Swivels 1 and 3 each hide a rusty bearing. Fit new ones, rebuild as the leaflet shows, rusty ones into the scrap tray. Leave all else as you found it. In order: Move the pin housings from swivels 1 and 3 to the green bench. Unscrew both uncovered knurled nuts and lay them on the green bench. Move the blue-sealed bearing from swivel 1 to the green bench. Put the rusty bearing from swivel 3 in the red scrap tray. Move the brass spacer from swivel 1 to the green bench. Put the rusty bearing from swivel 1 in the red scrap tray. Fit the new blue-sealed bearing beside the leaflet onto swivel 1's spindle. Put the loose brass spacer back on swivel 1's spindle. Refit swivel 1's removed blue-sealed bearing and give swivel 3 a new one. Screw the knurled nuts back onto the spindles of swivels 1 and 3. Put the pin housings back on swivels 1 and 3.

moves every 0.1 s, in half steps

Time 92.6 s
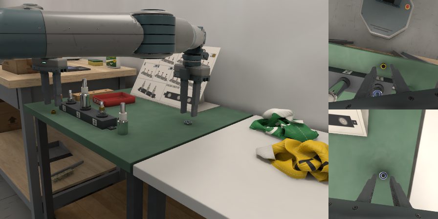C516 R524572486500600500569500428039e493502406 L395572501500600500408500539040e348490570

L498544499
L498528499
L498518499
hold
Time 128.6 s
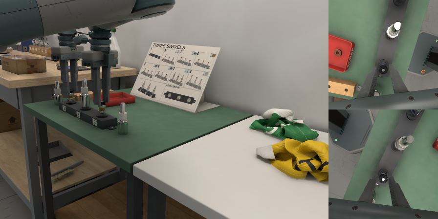C516 R448561475500600500545500589034e490479403 L408561513500600500463500407034e347498571

hold
R498498499500492500500 L497500500500492500500
R498498499500452500500e502504501 L497500500500452500500
R498498499500406500500 L497500500500406500500
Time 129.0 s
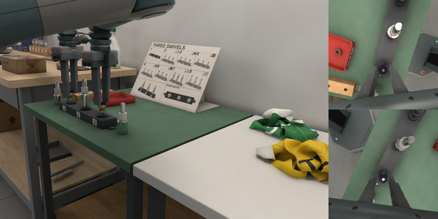C516 R448561475500600500540500592034e490480403 L408561513500600500468500405034e347498571

R498498499500368500500 L498498499500368500500
R498500499500350500500e506522500 L498498499500350500500
R498500499500344500500 L498498499500344500500
R498500499500342500500 L498498499500342500500e497486500
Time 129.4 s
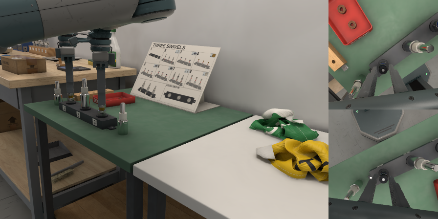C516 R448562475500600500469500595034e491482403 L408561513500600500539500408034e347497571

R497498500500340500500 L498498499500340500500
R498498499500340500500e504518501 L498498499500340500500
R498498499500340500500 L498498499502340501500
R498498499500340500500 L498498499502340501500
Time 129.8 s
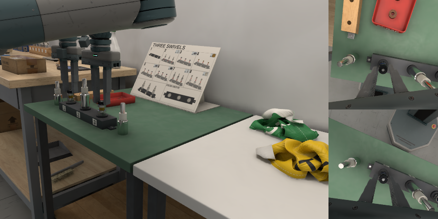C516 R448562475500600500408500539034e491485403 L408561513500600500595500469034e346495571

R498498499500340500500 L498498499500340500500e498484499
R498498499500340500500 L498498499500340500500
R498498499500340500500e502518504 L498498499500340500500
R497498500501340498500 L498498499500340500500
